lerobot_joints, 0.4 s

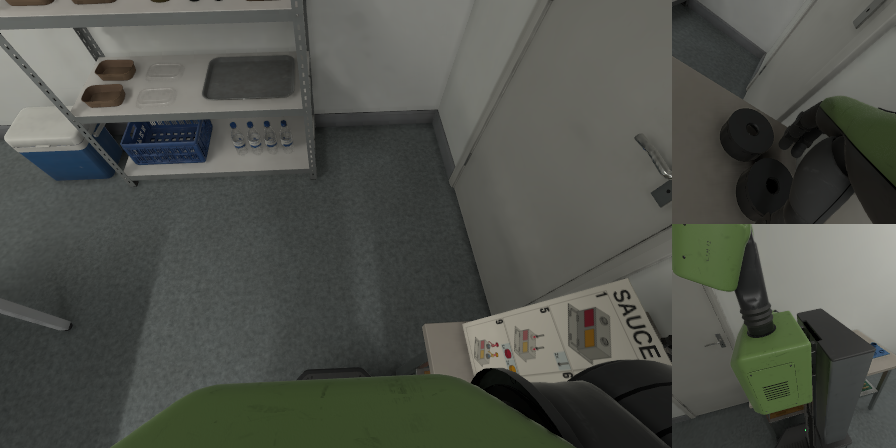R joints -48 66 49 31 69, 162 -690 54, 1 -9 -100, 99 -15 3, 72, tips 15 4 124, 23 90 125, 6 90 125, -10 41 66. Torso joints 799. Base. Camera 117 -4 757, 50 -2 -87, -4 -100 0
{"j1.pos": -47.9, "j2.pos": 66.0, "j3.pos": 48.5, "j4.pos": 31.3, "j5.pos": 69.4, "grip.pos": 75, "thumb_x.pos": 15.4, "thumb_y.pos": 3.5, "thumb_z.pos": 124.4, "index_x.pos": 23.4, "index_y.pos": 90.0, "index_z.pos": 125.1, "middle_x.pos": 6.0, "middle_y.pos": 90.1, "middle_z.pos": 124.8, "ring_x.pos": -10.1, "ring_y.pos": 40.6, "ring_z.pos": 65.7, "t1.pos": 798.9, "forward.pos": 0.0, "left.pos": 0.0, "turn_left.pos": 0.0}

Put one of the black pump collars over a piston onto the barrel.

{"j1.pos": -44.0, "j2.pos": 62.6, "j3.pos": 49.9, "j4.pos": 21.6, "j5.pos": 71.0, "grip.pos": 74, "thumb_x.pos": 15.4, "thumb_y.pos": 3.6, "thumb_z.pos": 124.4, "index_x.pos": 23.4, "index_y.pos": 90.2, "index_z.pos": 125.1, "middle_x.pos": 6.0, "middle_y.pos": 90.2, "middle_z.pos": 124.8, "ring_x.pos": -10.0, "ring_y.pos": 40.6, "ring_z.pos": 65.8, "t1.pos": 799.0, "forward.pos": 0.0, "left.pos": 0.0, "turn_left.pos": 0.0}
